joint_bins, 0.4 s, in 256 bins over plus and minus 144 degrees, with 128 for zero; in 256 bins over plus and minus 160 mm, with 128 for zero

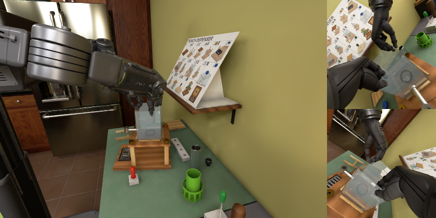R joints 80 40 -102 85 122 -37 -52, 545 -87 281, 0 15 -99, 25 96 15, 0, tips 14 30 104, 21 43 106, 7 43 106, -8 36 47, -18 35 43. L joints 86 22 -114 114 25 -75 95, 493 9 281, 21 9 -97, -95 27 -18, 1, tips 12 -32 104, 20 -45 105, 4 -46 106, -8 -36 47, -19 -35 43. Torso joints 924. Base. Camera 412 -736 549, 26 90 -36, 96 -28 -2

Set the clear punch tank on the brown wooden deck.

128 128 128 128 128 128 128 62 128 118 127 128 138 127 128 140 128 128 128 131 128 127 130 128 128 128 128 128 128 128 54 128 137 128 128 119 128 128 120 128 128 130 130 129 130 130 128 128 128 128
